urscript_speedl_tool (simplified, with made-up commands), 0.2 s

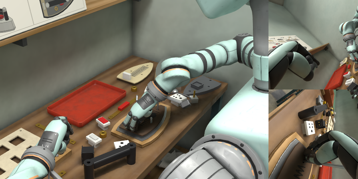R 15 608 874, -24 92 33, -77 3 -64, 8, tips 12 28 104, 20 47 105, 5 51 105. L -134 484 665, 18 53 83, -12 85 -51, 0, tips 18 -37 67, 15 -39 104, 5 -37 62. Base. Camera 650, 1 49 87, 100 -3 0

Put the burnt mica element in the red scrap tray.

right: speedl(in_tool([-0.022, -0.001, -0.059, 0.00, 0.01, -0.05]), a=5)
right: rq_move(255)
right: set_thumb([0.000, 0.000, 0.000])
right: set_index([0.000, 0.000, 0.000])
right: set_middle([0.000, -0.005, -0.005])
left: speedl(in_tool([0.000, 0.000, 0.000, 0.00, 0.00, 0.00]), a=5)
left: rq_move(255)
left: set_thumb([0.000, 0.000, 0.000])
left: set_index([0.000, 0.000, 0.000])
left: set_middle([0.000, 0.000, 0.000])
set_base([0.000, 0.000, 0.00])
